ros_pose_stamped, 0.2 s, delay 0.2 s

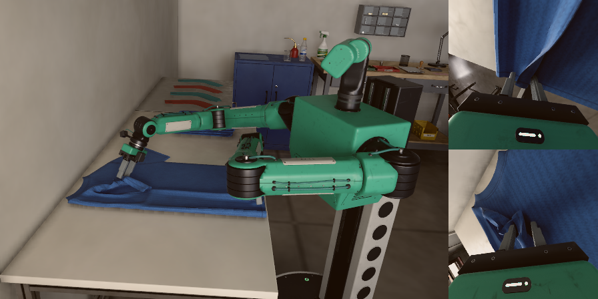R 704 -435 34, 48 18 -86, -62 -62 -48, 34. L 269 -125 29, -5 35 -94, -38 -87 -31, 34. Base. Camera 844 886 731, -36 -84 -40, -93 37 5
right_pose: {position: {x: 0.7043, y: -0.4351, z: 0.0345}, orientation: {x: -0.881, y: 0.394, z: -0.187, w: 0.187}}
right_gripper: {position: 0.0340}
left_pose: {position: {x: 0.2689, y: -0.1251, z: 0.0292}, orientation: {x: -0.966, y: 0.185, z: 0.057, w: 0.170}}
left_gripper: {position: 0.0336}
base: {forward: 0.0000, left: 0.0000, turn_left: 0.000}

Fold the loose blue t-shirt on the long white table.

right_pose: {position: {x: 0.6813, y: -0.4619, z: 0.0421}, orientation: {x: -0.881, y: 0.394, z: -0.187, w: 0.187}}
left_pose: {position: {x: 0.2598, y: -0.1474, z: 0.0374}, orientation: {x: -0.967, y: 0.185, z: 0.056, w: 0.169}}
